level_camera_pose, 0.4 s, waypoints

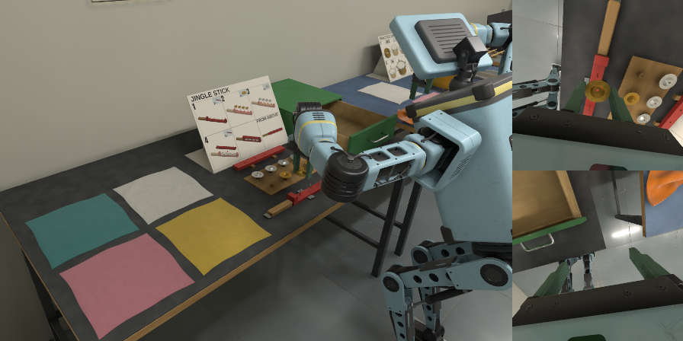R 708 519 1553, 0 100 0, 76 0 65, 110. L 173 641 1082, 0 100 0, -69 0 73, 42. Base. Camera 749, 2 51 86, 100 -3 0
R677630638500600500576500565110 L543660520500600500431500573042 B500500500

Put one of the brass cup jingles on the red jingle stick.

L543668520500600501431499572038
